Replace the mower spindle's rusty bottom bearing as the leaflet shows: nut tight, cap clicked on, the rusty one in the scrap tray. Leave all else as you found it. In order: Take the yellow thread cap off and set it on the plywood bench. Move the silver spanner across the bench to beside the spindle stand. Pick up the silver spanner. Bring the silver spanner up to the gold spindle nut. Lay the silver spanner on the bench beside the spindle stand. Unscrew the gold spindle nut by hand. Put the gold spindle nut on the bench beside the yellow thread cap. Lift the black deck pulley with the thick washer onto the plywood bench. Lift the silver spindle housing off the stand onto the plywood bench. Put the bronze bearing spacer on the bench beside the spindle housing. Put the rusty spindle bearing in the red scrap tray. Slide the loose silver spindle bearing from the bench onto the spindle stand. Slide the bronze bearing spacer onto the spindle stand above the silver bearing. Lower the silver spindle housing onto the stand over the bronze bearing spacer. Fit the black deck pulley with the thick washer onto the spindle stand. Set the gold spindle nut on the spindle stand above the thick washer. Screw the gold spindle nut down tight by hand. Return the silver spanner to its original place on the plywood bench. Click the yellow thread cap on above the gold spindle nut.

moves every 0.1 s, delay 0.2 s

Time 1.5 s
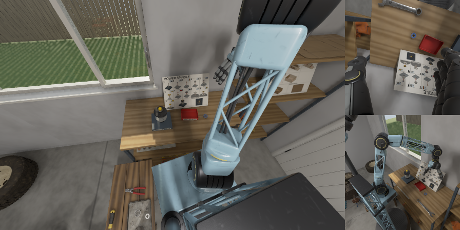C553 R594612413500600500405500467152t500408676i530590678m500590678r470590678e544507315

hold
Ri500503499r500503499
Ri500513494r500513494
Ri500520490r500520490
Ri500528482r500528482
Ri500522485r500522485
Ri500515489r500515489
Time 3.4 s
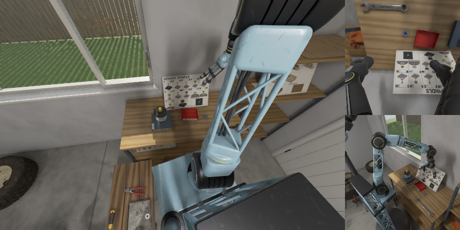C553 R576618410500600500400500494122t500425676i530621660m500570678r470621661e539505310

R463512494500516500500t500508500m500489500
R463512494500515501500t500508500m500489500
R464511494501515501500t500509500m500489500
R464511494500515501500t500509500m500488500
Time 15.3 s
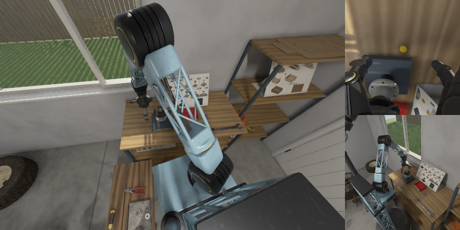C553 R448686400500600501486499599130t500422676i530625657m500575678r470625657e484528333

R553500484t500506500m500489500
R553501484t500507499m500489500
R553501484t500508499m500489500
R553501484499501499500t500508500m500489500
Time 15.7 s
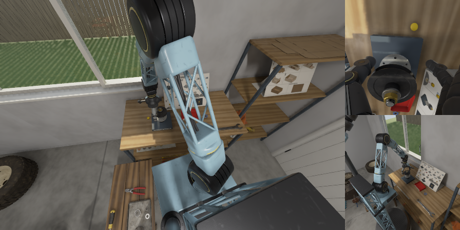C553 R470681393500600501486499599107t500430677i530625657m500560678r470625657e498519327

R553501484t500509500m500501500
R554500483t500509500
R553500484t500509500
R554501486t500509500m500502500
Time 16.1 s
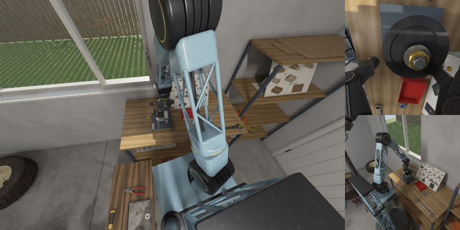C553 R490681387500600500487500599092t500437676i530625657m500553678r470625657e506515326

R554501487t500508500
R554501488t500508497
R554501490t500509492
R555501491t500511487
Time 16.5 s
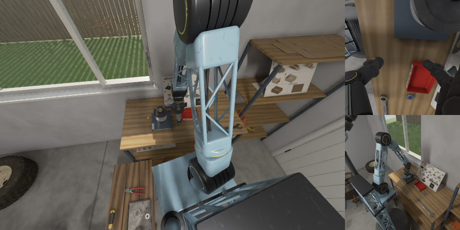C553 R512682381500600500487500599086t500447676i530625657m500556678r470625657e518512324

R555501492t500511484
R555500493t500511488
R555501494500501499500
R556501496
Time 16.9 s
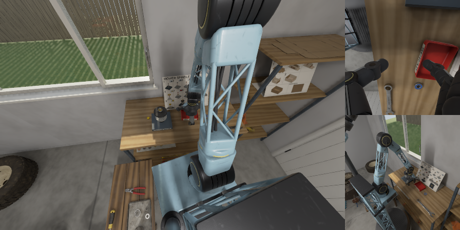C553 R537682377500600500487500599072t500461663i530625657m500556678r470625657e531510324

R556501497
R555501498
R555501499t500501500
R555501500
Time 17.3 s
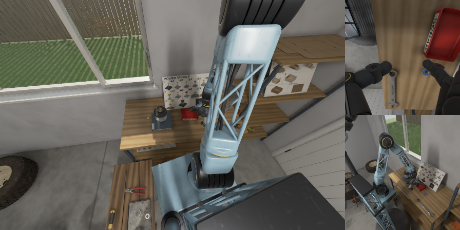C553 R557682375500600500487500599066t500467658i530625657m500556678r470625657e539510325

R556501500
R556501499t500501501
R556500499e523507509
R555501499500501499500t500501500
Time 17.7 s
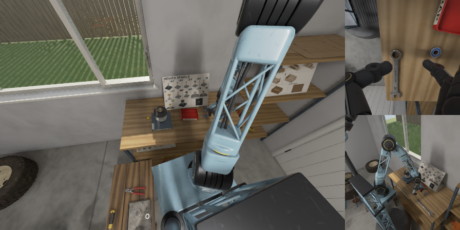C553 R580683375500600500487500599065t500468657i530625657m500556678r470625657e551512327

R554503500
R552508500
R540521500t500498506i500499501m500489500r500499501
R524533500t500490508i500500499m500499500r500500499
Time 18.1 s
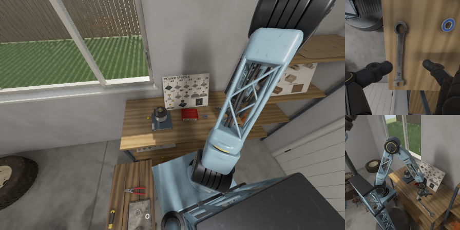C553 R603684374500600500488500599064t500469658i530625657m500556678r470625657e561516331

R510535500t500494501m500497500
R503527500t500500496i500501499m500498500r500501499
R499514500501500500500t500506494m500493497
R499505500m500490492
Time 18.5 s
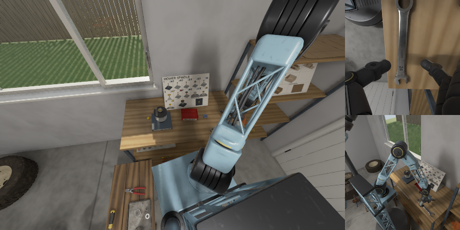C553 R615696374500600499488501599066t500463663i530621660m500552678r470621660e575525341

Rm500489487
Rt500500502m500489485
Rt500491509m500490489
Rm500497499
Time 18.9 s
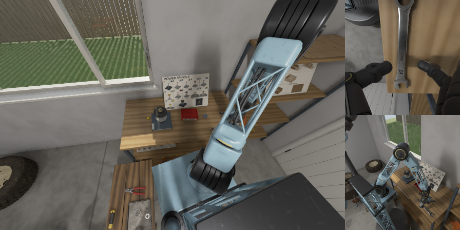C553 R615699374500600500488500599050t500468658i530623659m500541671r470623659e576526341

R500503500t500503501i500499501m500487497r500499501
R499508500t500498498i500502498m500500499r500502498
R500514500499501500500t500502494m500500498
R500517501t500501496m500501500
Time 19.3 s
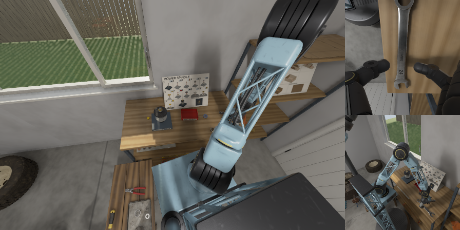C553 R615699374500600500488500599041t500464663i530622659m500529662r470622659e577526342

R500518501t500503497m500499500
R500517500
R500514499t500502500
R500510500t500503500i500503497r500503497
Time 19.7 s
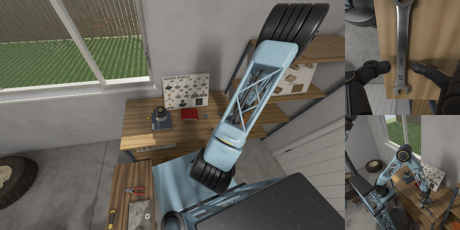C553 R615705374500600499489501599041t500465658i530622659m500529661r470622659e579530346

R500507500
R500507500r500504497
R500505500i500504496
Rr500502498
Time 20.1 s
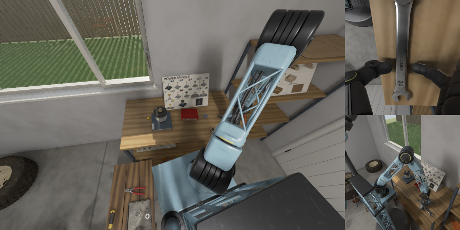C553 R615710374500600499489501599038t500468658i530622659m500529661r470622659e582533348

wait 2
Ri500503497m500499500
Rt500504500m500495500
Rt500505500m500494500
Ri500503497
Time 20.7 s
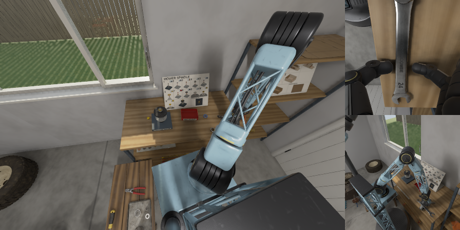C553 R615712374500600499489501599037t500469658i530622660m500529660r470625657e583534349

Rt500504500m500494500
Rm500494500
Rt500503500m500494500
Rt500503500m500494500
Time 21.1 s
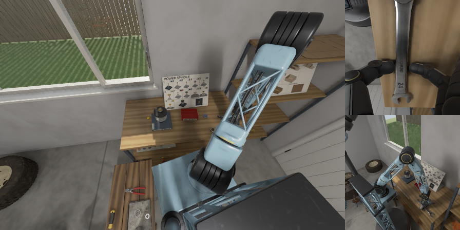C553 R615711374500600499489501599025t500474658i530621661m500522661r470625657e583534349

Rt500504500m500494500
Rt500504499m500494499
Rt500501499m500498499
Rt500504497i500502498m500492495r500496503
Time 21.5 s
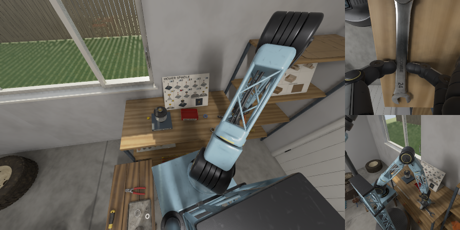C553 R615711374500600499489501599017t500476659i530621661m500517661r470625657e583534349

Rt500507495i500498502m500487492r500493506
Rt500509495i500494505m500485491r500493506
Ri500493506r500492506
Rt500510495i500492506m500484491r500492506
R500499500i500494504r500492506
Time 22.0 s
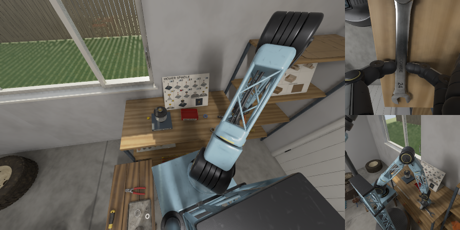C553 R615711374500600499489501599017t500476658i530617664m500516661r470618662e583534349

R500498500i500495504r500492505
Ri500495503r500492505
R500498499i500494504r500492505
R499497499r500492505
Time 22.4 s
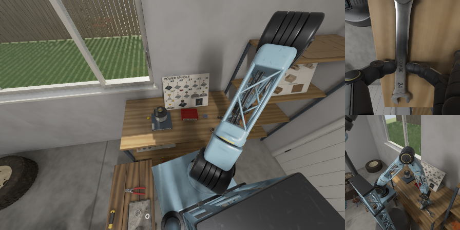C553 R615711374500600500489500599017t500476659i530611668m500516661r470611668e583534348

Ri500495503r500492505
R500497500
R500496500
R500494500i500497501
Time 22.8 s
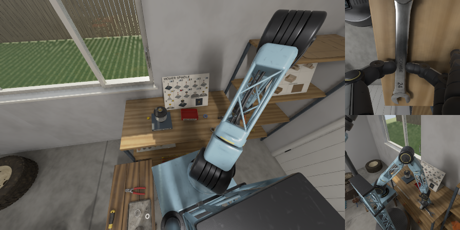C553 R615710374500600500489500599017t500476659i530606671m500516661r470604672e583533348

R500493500
R500491500i500497502
R500489500i500495502r500499500
R499488500
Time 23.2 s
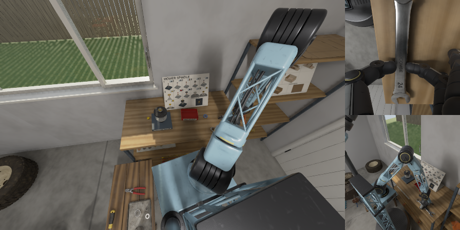C553 R615708374500600500489500599017t500476659i530602673m500516661r470600674e581531346

R491489499500500499500t500511494i500498501m500485492r500499500
R480489497i500497501r500497501
R466487496
R455483495500500499500r500496501
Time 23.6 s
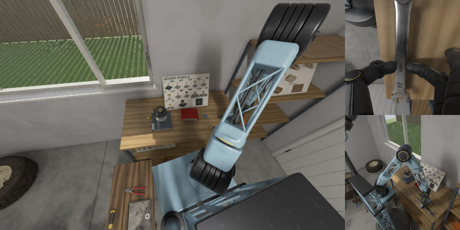C553 R612704374501600500489500599017t500476659i530598675m500516661r470599675e576528344

R449482494
R447481494500499499500
R448482493500499499500
R447482494500500499500e462483479
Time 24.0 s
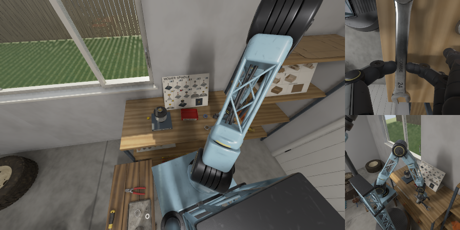C553 R597698372502600500489500599017t500476659i530595676m500516661r470594676e565522341

R446481494500500499500e469483475
R446480494500500499500e473484471
R446481494500499499500e476485471
R446481493e480487470
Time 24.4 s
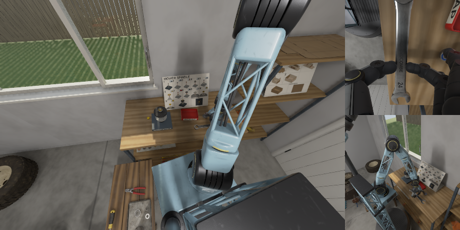C553 R575691370504600501489500599017t500476659i530595676m500516661r470594676e549514332

R446481494499500499500e485488471
R448481494500500499500e485490472
R448482494e483491473
R447481494500500500500e483493474
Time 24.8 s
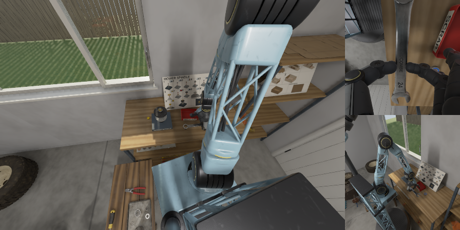C553 R553683367506600501488500599017t500476659i530595676m500516661r470594676e540509320

R446481494e485494475
R446481494500500499500e487495477
R446481494e489496480
R445481494e490497483
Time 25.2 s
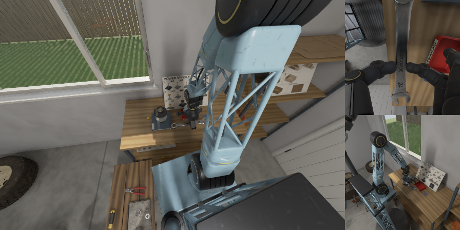C553 R528675364508600501488500599017t500476659i530595676m500516661r470594676e531505307

R445481494499499500500e491498486
R446481494
R446482494500500499500
R445484495
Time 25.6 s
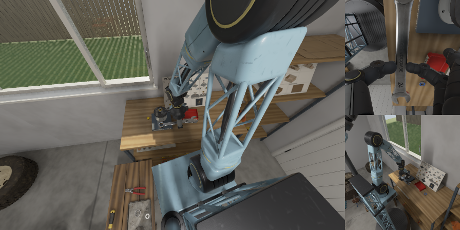C553 R509668362509600501488500599017t500476659i530595676m500516661r470594676e528504301

R443488497500499500500
R443493499
R443500500
R444507502499499501500
